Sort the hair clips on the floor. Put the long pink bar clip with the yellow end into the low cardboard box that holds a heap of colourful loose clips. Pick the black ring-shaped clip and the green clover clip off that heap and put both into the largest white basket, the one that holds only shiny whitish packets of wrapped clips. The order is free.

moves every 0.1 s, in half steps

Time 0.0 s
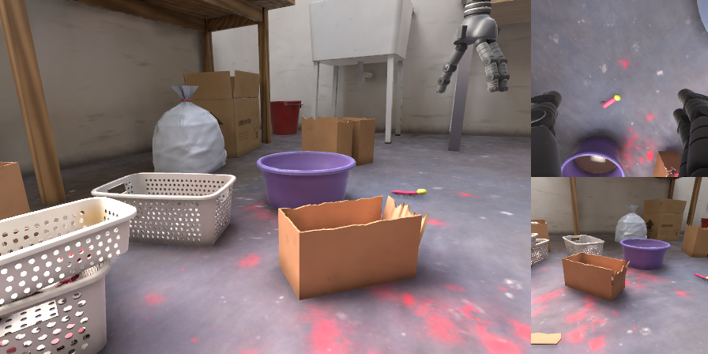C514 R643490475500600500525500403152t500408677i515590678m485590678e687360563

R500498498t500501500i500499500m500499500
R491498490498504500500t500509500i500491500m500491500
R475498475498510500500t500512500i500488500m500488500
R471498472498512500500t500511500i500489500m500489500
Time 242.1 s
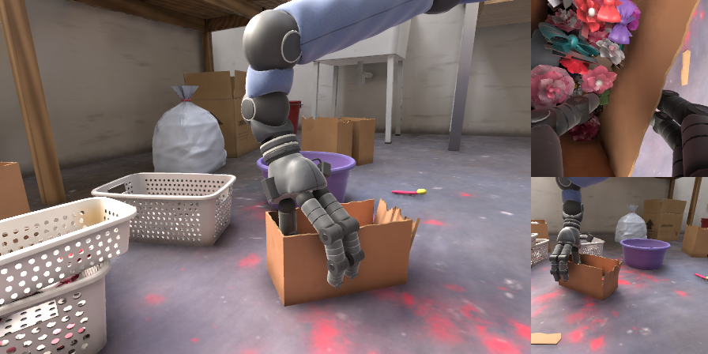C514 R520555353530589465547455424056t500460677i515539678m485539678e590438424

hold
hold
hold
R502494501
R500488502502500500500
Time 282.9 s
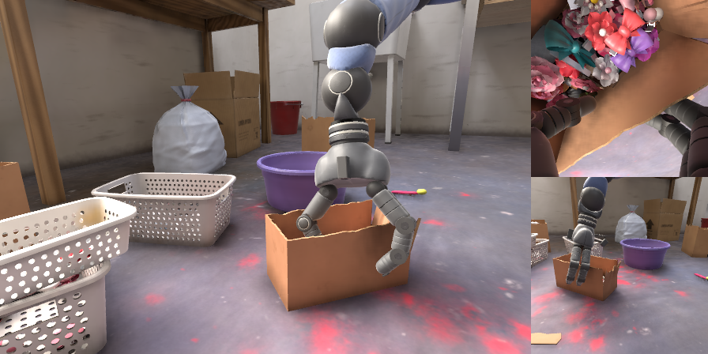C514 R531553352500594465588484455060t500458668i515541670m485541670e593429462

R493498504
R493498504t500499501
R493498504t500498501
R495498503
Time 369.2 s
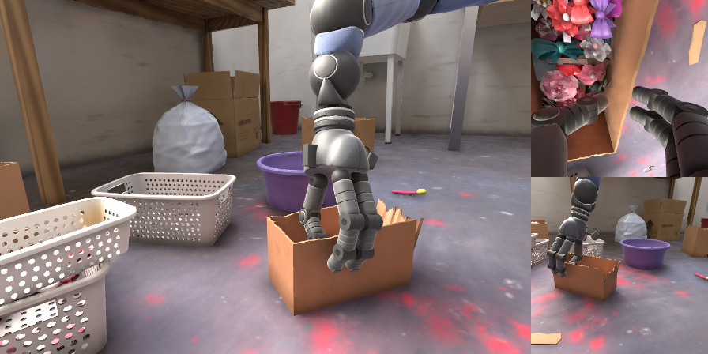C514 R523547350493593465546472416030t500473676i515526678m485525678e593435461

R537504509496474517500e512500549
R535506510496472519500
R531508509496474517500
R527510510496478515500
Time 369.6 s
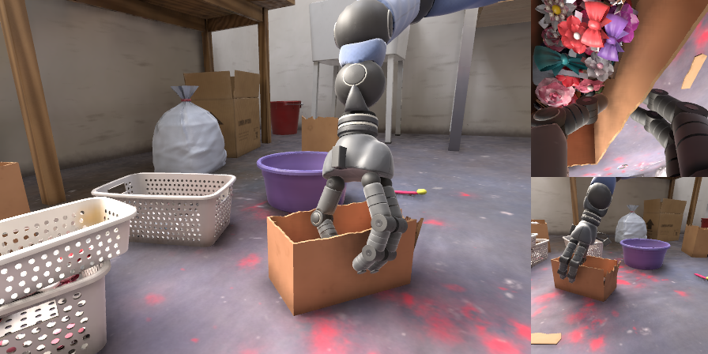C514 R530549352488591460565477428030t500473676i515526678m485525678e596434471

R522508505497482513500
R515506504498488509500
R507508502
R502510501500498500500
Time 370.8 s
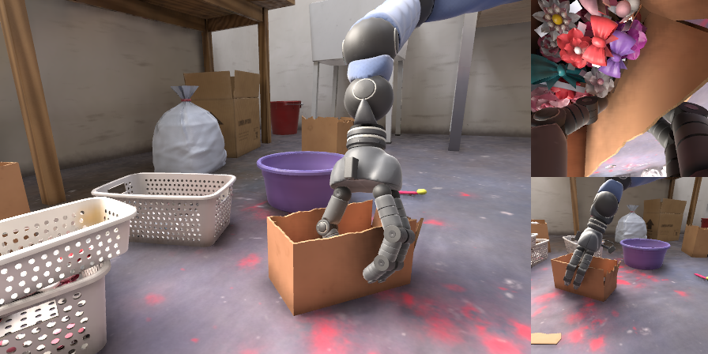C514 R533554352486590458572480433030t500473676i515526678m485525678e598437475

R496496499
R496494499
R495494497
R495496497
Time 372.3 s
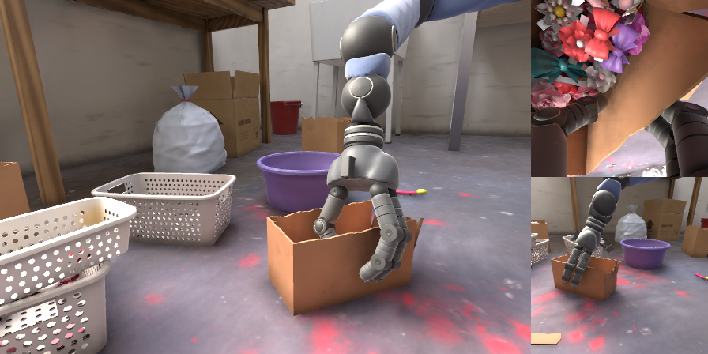C514 R532553352486590458572480433031t500473677i515526678m485525678e597437474

R502490501t500500499
R502488501t500501499
R502486501
R503482503
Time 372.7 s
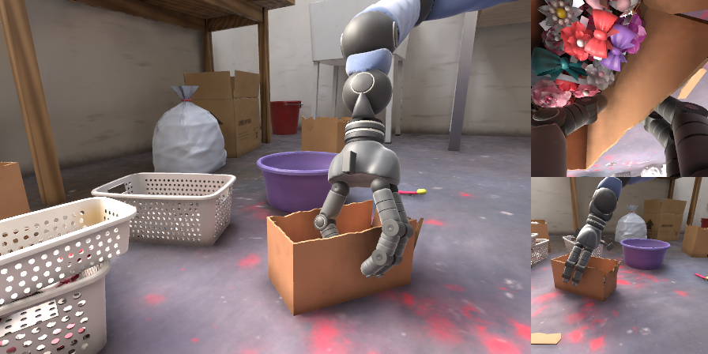C514 R532551352486590458572480433031t500473676i515526678m485525678e597436475

R501480504
hold
R500494500
hold
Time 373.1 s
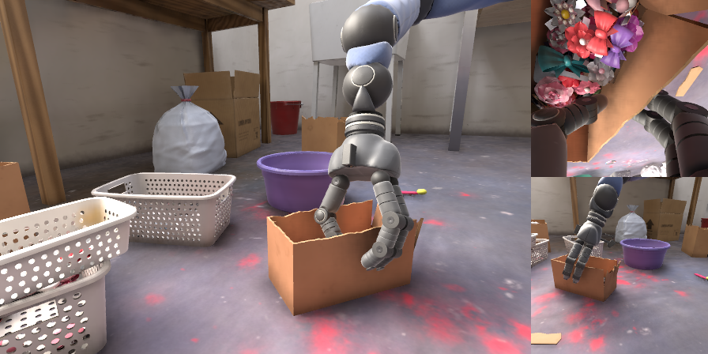C514 R532549353486590458572480433031t500473676i515526678m485525678e598435476

hold
R500472500
R500448500
R498432499
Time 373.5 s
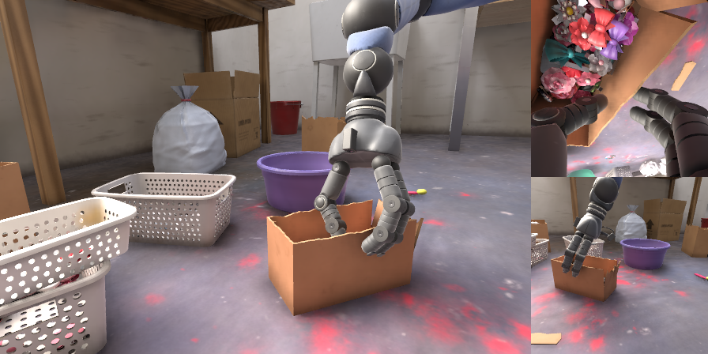C514 R532542353486590458572480433031t500473676i515526678m485525678e598432478

R500434498500500500500e500466508
R500438500500504498500
R498446500501510496500
R496466501500518490500
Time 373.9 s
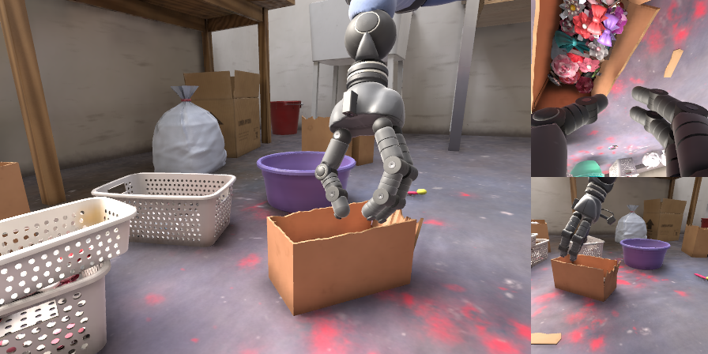C514 R532529353485590459567479429031t500473676i515526678m485525678e598425479

R492480502499526486500
R491490504498532484500
R491494504498534484500t500503500i500495500m500496500
R490496502498532484500t500504500i500494500m500495500
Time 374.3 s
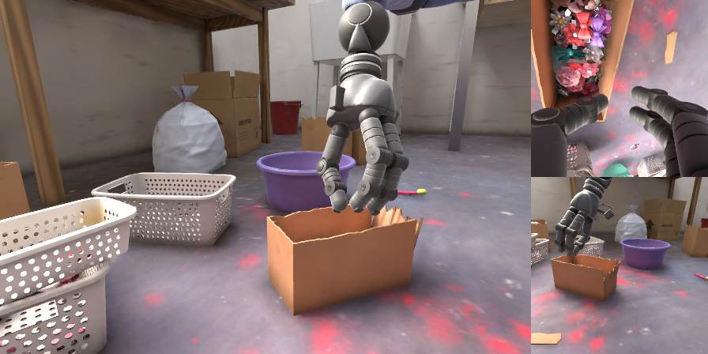C514 R530528354487591460545470416028t500474676i515524678m485524678e597426478

R492498502498532484500t500504500
R492498502498532484500t500504500i500495499m500495500e494508485
R491498504500532484500t500504500i500496500m500496500
R493498504499532486500t500504500
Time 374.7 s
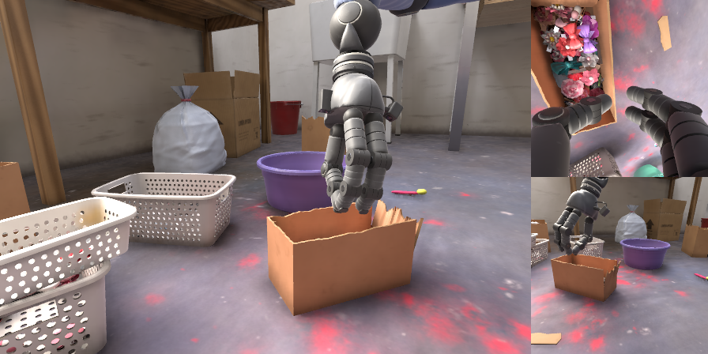C514 R528528354489592462519465408017t500479676i515518678m485519678e596428476

R493500504499532486500t500501500i500499500m500499500
R491498504498532484500t500503499i500497499m500497499
R492496502498532484500t500501500i500499500m500499500
R495500503498532484500t500503499i500497499m500497499
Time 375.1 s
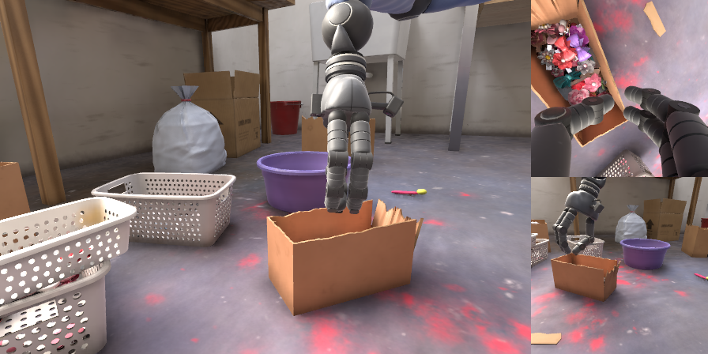C514 R526528355491593463491462408013t500481676i515516678m485517678e596431474

R494500501499532486500
R495498503501532485500t500500501i500501501m500500501
R493496504501532485500i500502501m500501501e497506486
R495498503499534486500e495506487
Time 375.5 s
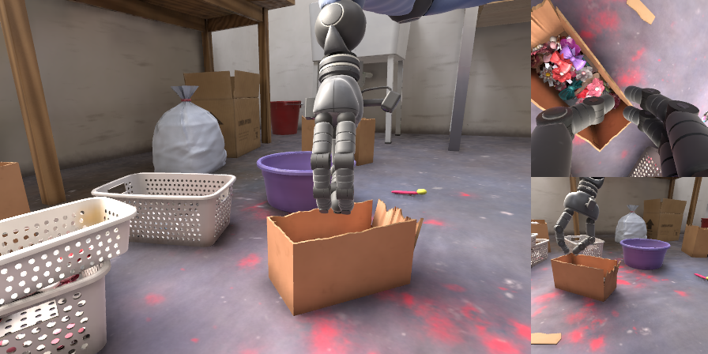C514 R525529356493593465464464414013t500481677i515516678m485516678e596433472

R497500503499532486500i500501500
R495500503501532485500
R495498503500534484500
R497498503499532486500
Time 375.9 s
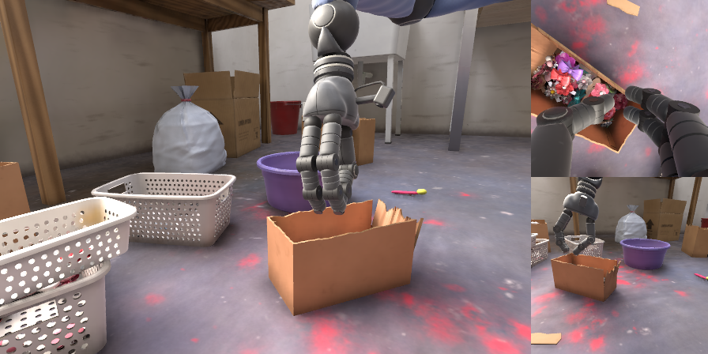C514 R524529357495594466439470427013t500481677i515517678m485516678e595435470

R497500503499532486500
R498498500501534485500
R498498500501532485500
R499498502501532485500
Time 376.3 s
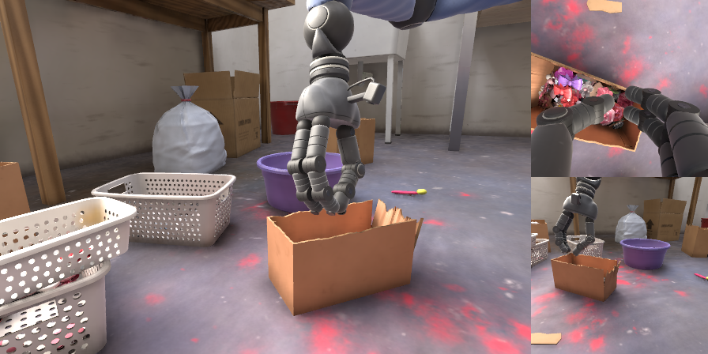C514 R523530358497594466420477445013t500481677i515517678m485516678e595437469

R499500504501534485500
R499500502501532485500
R499498502501532485500e497504488
R499500502501534485500
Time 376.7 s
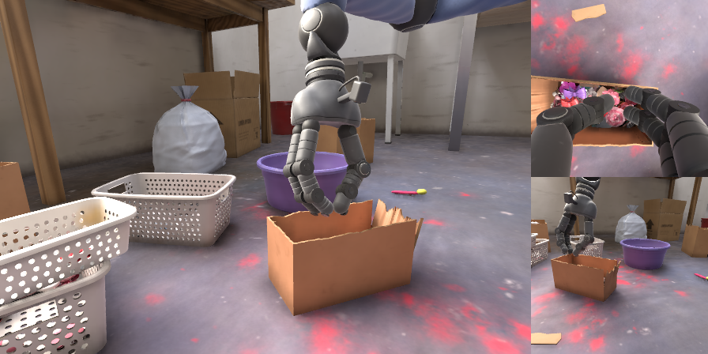C514 R523530358499594467406488468013t500481677i515517678m485516678e595439467

R499500502501532487500e498498492
R500502502501532487500e497488495
R499500502501532485500
R500506502501532485500
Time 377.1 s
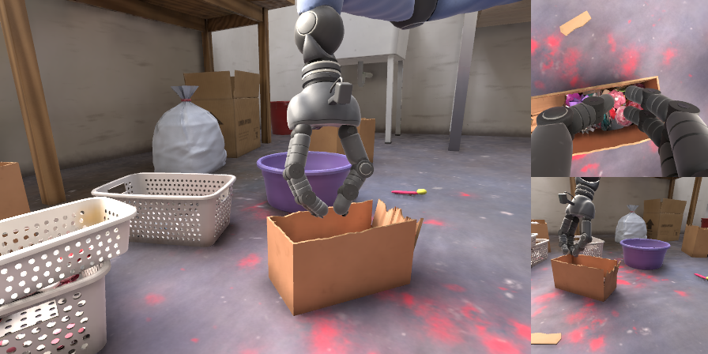C514 R522531359501594467400499492013t500481677i515517678m485516678e595438466

R500512502501530487500
R500522500500522492500
R500532500501514494500
R502544500501508496500
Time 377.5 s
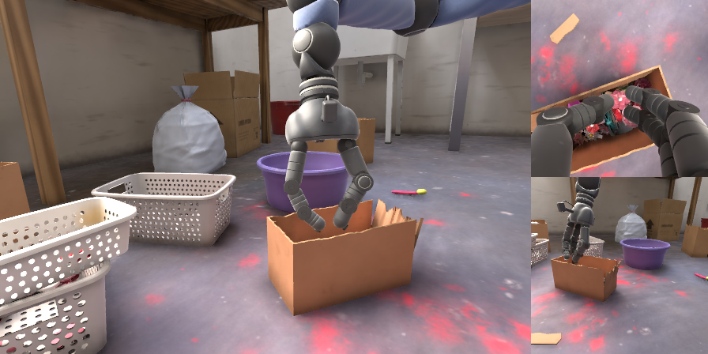C514 R522538359503594467400506507013t500481677i515517678m485516678e595442464

R501548498500502500500
R500544500e502522491
R502538501
R501518498
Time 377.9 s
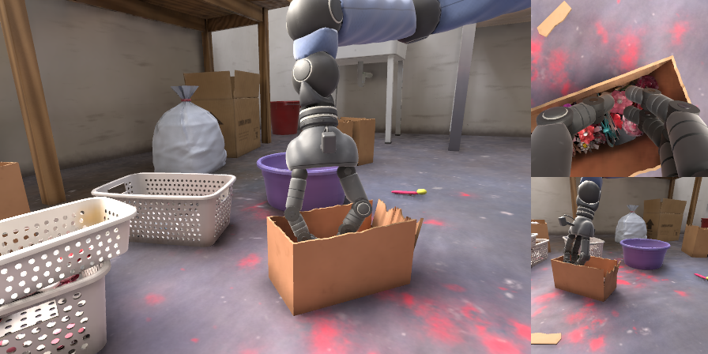C514 R522548359503594467400506508013t500481677i515517678m485516678e596447462

R502504500
R500496500
hold
Rt500501500i500499500
R502500500496502507500t500504499i500497499m500497499
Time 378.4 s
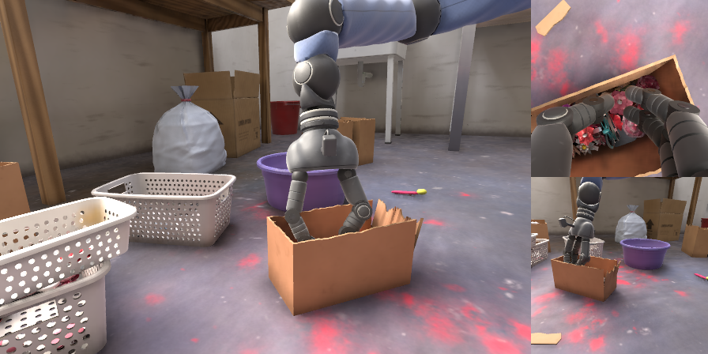C514 R522548359503594467400505508013t500481677i515517678m485516678e596447462

R504506499491504514500t500503500i500497500m500498500
R504510499488504519500t500503499i500498499m500497499
R505512497487504522500t500501500i500499500m500499500
R504510499490504519500
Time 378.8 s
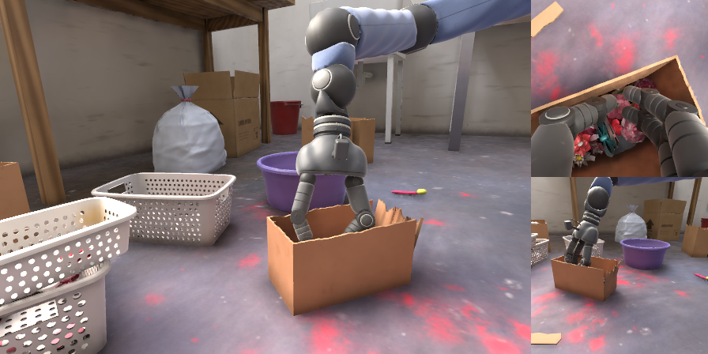C514 R523550358490591460401493510007t500485676i515514678m485514678e601453474

R502508500493502512500
R502502500496500507500
hold
R500496500
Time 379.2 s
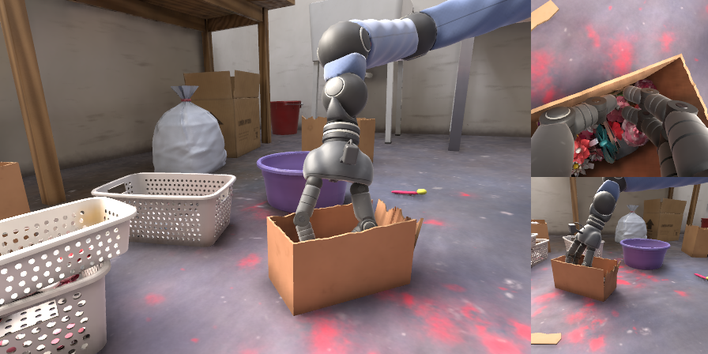C514 R523552358484589457401487511007t500485676i515514678m485514678e603456478

hold
hold
R502500500
R501504498
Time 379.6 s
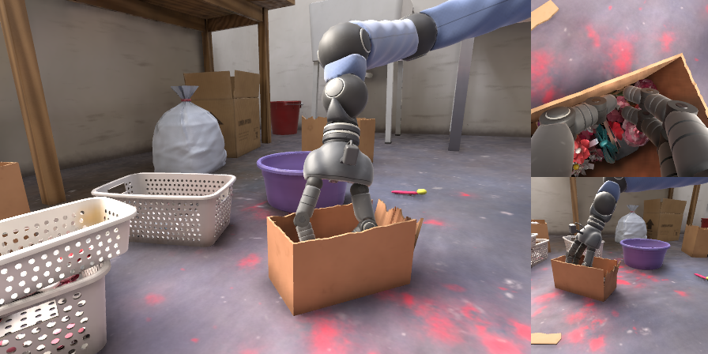C514 R523552358484589457401487511007t500485676i515514678m485514678e603456479

R501506498
R500506498
R498502499
R496498499
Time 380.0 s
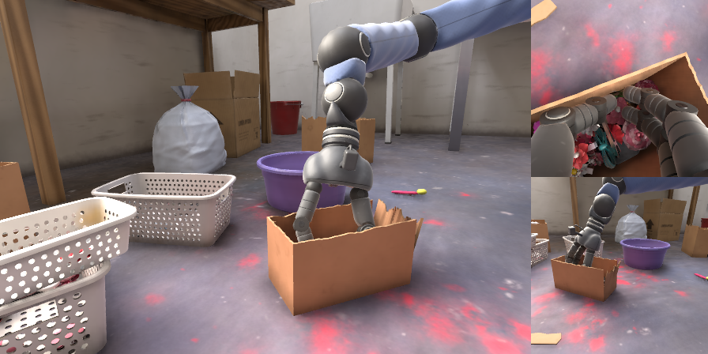C514 R523554357484589457401488511007t500485676i515514678m485514678e603457478

R496496499499502502500
R495496497499502504500
R495496497
R495494497500500502500
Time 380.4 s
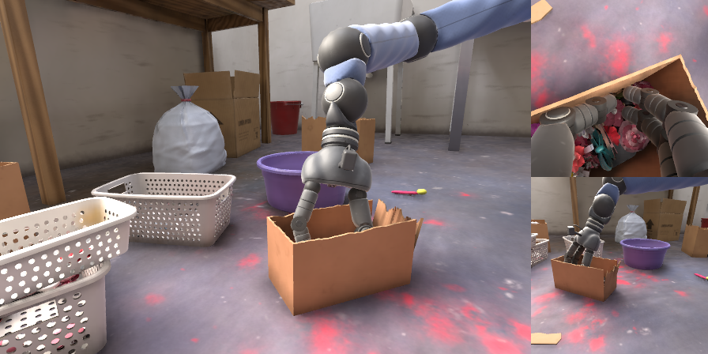C514 R522553356482588457402486512007t500485676i515514678m485514678e603457478

R494494499499500504500
R496494499
R498494499
hold
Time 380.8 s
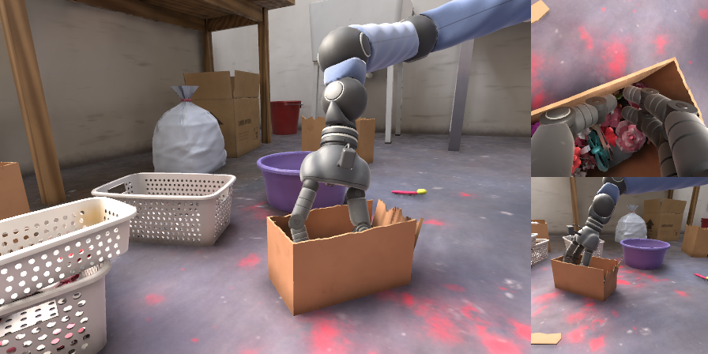C514 R521553356480588456402484512007t500485676i515514678m485514678e603457478

hold
R500498500
hold
hold
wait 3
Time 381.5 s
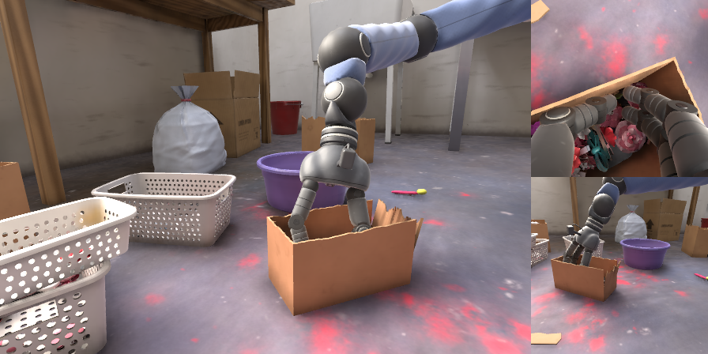C514 R520553356480588456402484512007t500485676i515514678m485514678e603457478

hold
hold
hold
R498496499500500502500e497496497
R495496497
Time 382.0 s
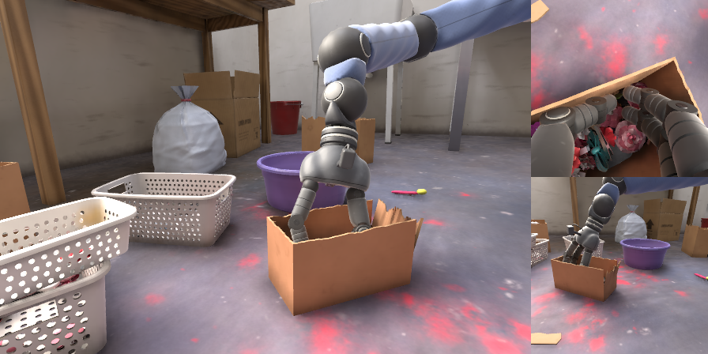C514 R520553356480588456402484512007t500485676i515514678m485514678e603456478

R495494497499502502500
R500498500500500500500t500499500
hold
hold
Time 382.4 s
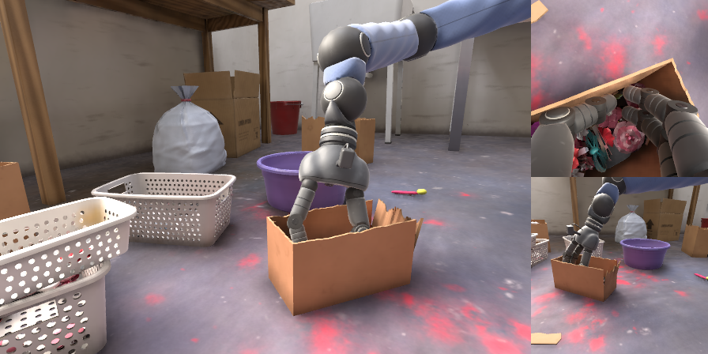C514 R520553356480588456402484512007t500484676i515514678m485514678e603456478

hold
Rt500500501
hold
hold
R502498500
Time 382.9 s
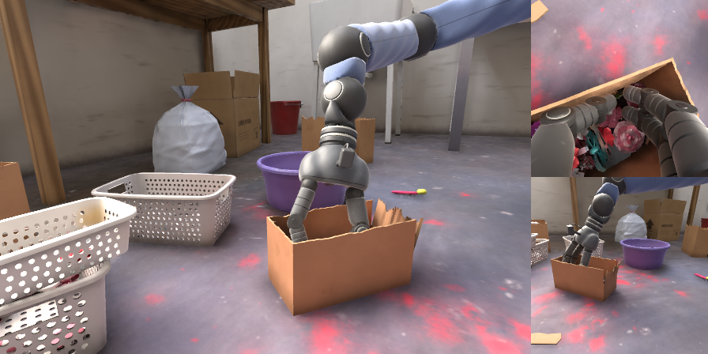C514 R520553356480588456402484512007t500484677i515514678m485514678e603456478

R505498503499502502500
R507498504498502500500
R507500502500500498500
R508500500501500498500
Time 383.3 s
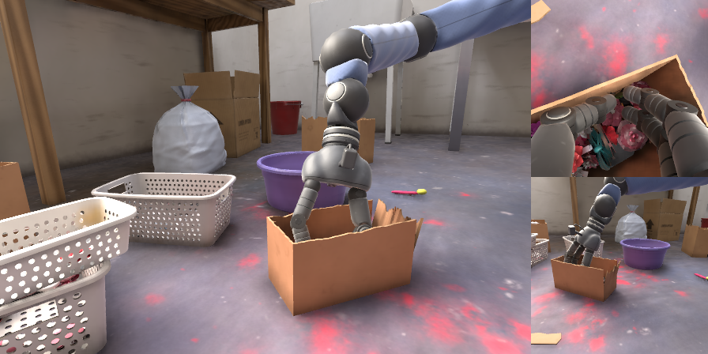C514 R521553357480588456402484513008t500484677i515514678m485514678e604457479

R506504501
hold
R498500499
R493496498
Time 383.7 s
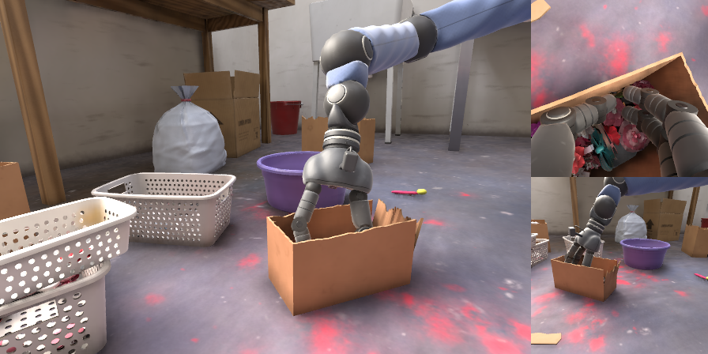C514 R522554357480588456402485513008t500484677i515514678m485514678e604457479

R493494498
R496494499t500500499
R496494499499500502500
R496494499
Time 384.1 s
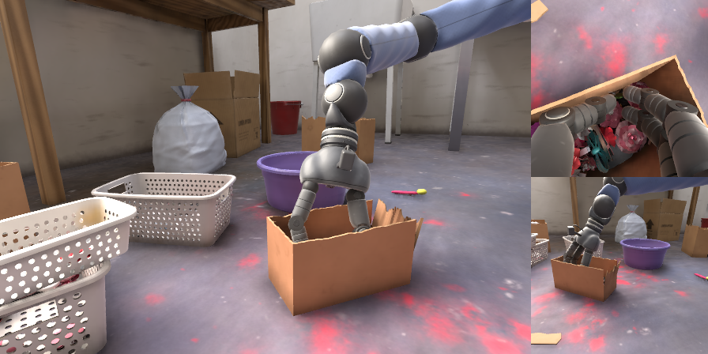C514 R520553356480587456402484513007t500484676i515514678m485514678e604457478

hold
hold
hold
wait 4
R498496500
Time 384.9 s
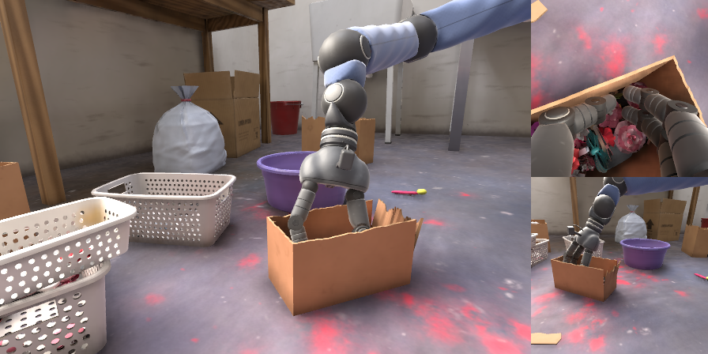C514 R520553356480587456402484513007t500484676i515514678m485514678e604457478

R498496500500500502500
R496494499
R496494499499502502500
R495494497499502504500
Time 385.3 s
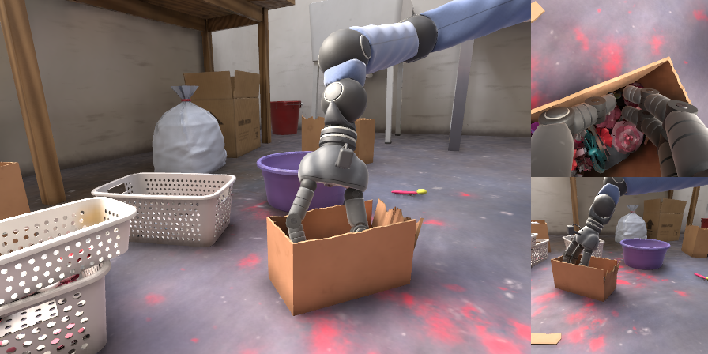C514 R519553356478587456403483514008t500484676i515514678m485514678e604457479

R496496499
R496496499t500501500
Rt500501501
hold
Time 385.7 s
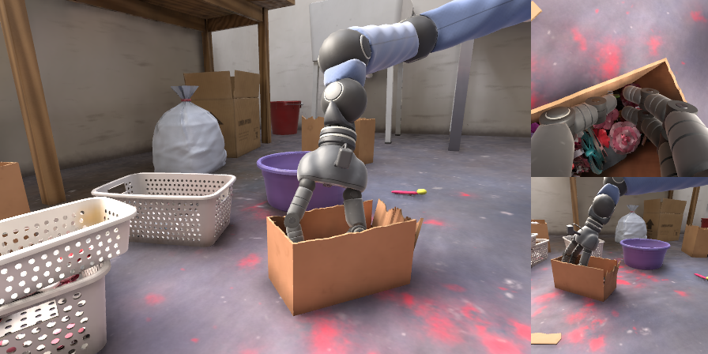C514 R518552356477587456403482514007t500485677i515514678m485514678e604457478

hold
hold
hold
R500498500t500499500
R499498502
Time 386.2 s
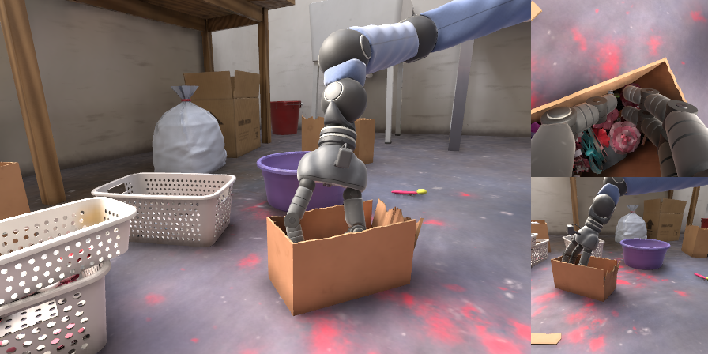C514 R518552356477587456403482514007t500485677i515514678m485514678e604457479

hold
R497498503
hold
hold
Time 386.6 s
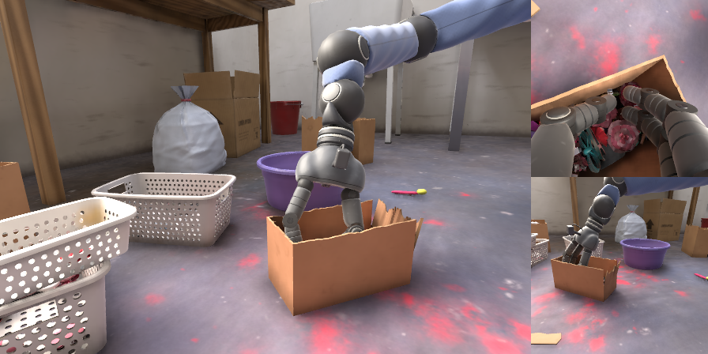C514 R518553357477587456403482514007t500484677i515514678m485514678e604457479

hold
R500496500
R498496500499500502500
hold
hold
